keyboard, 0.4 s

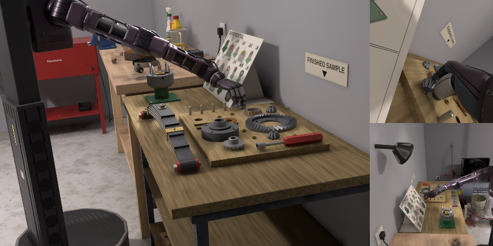R 179 472 1660, 29 92 -26, 68 -39 -62, 3, tips 13 28 104, 13 50 105, 5 36 61, -8 34 55, -18 33 49. Base. Camera 514, -2 31 95, 100 7 0

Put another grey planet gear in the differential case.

> r12 w1 x3 thumb 1 4 -1 index 1 -6 -2 middle 0 0 -2 ring 0 0 -1 little 0 0 -2
